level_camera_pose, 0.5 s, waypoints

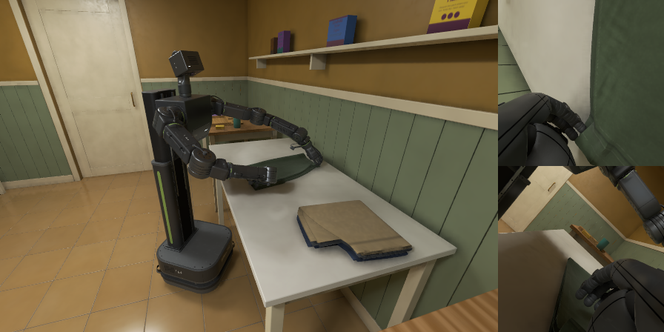R 24 544 1018, -13 89 43, -26 -45 85, 48, tips 13 9 104, 17 69 105, 3 70 105, -11 70 102, -23 71 91. L 398 542 1273, 38 76 53, -47 -33 82, 48, tips 13 -9 105, 18 -70 105, 3 -70 105, -11 -70 102, -23 -72 91. Base. Camera 575, 0 41 91, 100 1 0
R506636505487589543474455585048t500500500i500500500m500500500r500500500l500500500 L600636568538576553453467582048t500500500i500500500m500500500r500500500l500500500 B500500500

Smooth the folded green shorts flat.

R508635500488591539474460588048l500499500 L601634564542577549453473584048t500501500l500501500
